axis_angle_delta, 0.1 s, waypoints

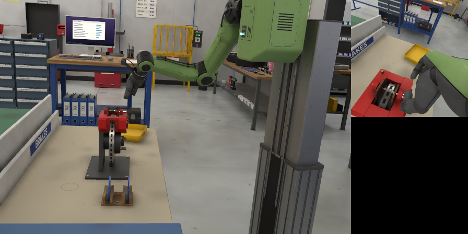R 454 -463 336, 35 -2 -94, -19 -98 -5, 16, tips 17 25 106, 17 69 107, 7 43 74, -10 40 66. Base. Camera 719 1110 679, -30 -92 -25, -95 29 6

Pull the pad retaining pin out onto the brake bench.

position: 0.1 0.2 -3.1; rotation: -0.10 -0.25 0.96 0.1; gripper: 1.7; thumb: 0.1 0.0 0.0; index: 0.0 0.0 0.0; middle: 0.0 0.0 0.0; ring: -0.1 0.0 0.0
base: 0.0 0.0 0.1
